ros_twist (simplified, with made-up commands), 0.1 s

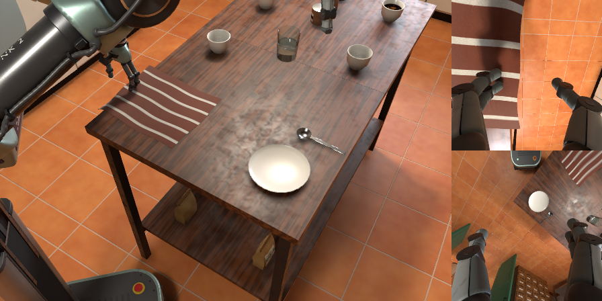R 623 -16 591, 0 0 -100, 0 100 0, 126, tips 0 -75 146, 12 74 147, -12 74 147. L 236 566 21, -10 -2 -99, -70 71 6, 82, tips 0 51 145, 12 -49 147, -12 -48 146. Camera 357 -608 951, 13 64 -76, 98 -21 -1

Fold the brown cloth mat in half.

right_twist: {linear: {x: 0.000, y: 0.000, z: 0.000}, angular: {x: 0.00, y: 0.00, z: 0.00}}
right_gripper: {position: 0.126}
right_thumb: {thumb_x: 0.000, thumb_y: 0.000, thumb_z: 0.000}
right_index: {index_x: 0.000, index_y: 0.000, index_z: 0.000}
right_middle: {middle_x: 0.000, middle_y: 0.000, middle_z: 0.000}
left_twist: {linear: {x: -0.004, y: 0.001, z: 0.001}, angular: {x: 0.00, y: 0.00, z: 0.00}}
left_gripper: {position: 0.067}
left_thumb: {thumb_x: 0.000, thumb_y: 0.000, thumb_z: 0.000}
left_index: {index_x: 0.000, index_y: 0.000, index_z: 0.000}
left_middle: {middle_x: 0.000, middle_y: 0.000, middle_z: 0.000}
